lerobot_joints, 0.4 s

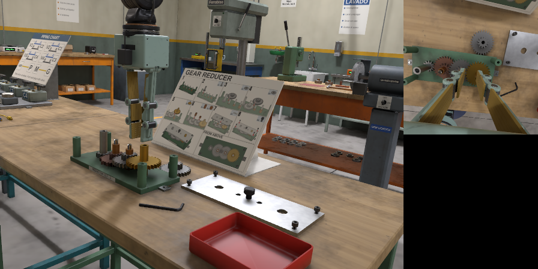R joints 15 25 121 -2 33 -14, 631 -166 127, 1 -2 -100, 0 -100 2, 33. Torso joints 81. Base. Camera 37 -883 356, 74 63 -24, 66 -75 7
{"j1.pos": 14.9, "j2.pos": 25.0, "j3.pos": 120.8, "j4.pos": -1.7, "j5.pos": 33.2, "j6.pos": -13.6, "grip.pos": 19, "t1.pos": 81.1, "forward.pos": 0.0, "left.pos": 0.0, "turn_left.pos": 0.0}

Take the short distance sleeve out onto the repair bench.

{"j1.pos": 12.8, "j2.pos": 25.0, "j3.pos": 122.8, "j4.pos": 0.1, "j5.pos": 32.0, "j6.pos": -13.0, "grip.pos": 19, "t1.pos": 81.1, "forward.pos": -0.1, "left.pos": -0.1, "turn_left.pos": 0.0}
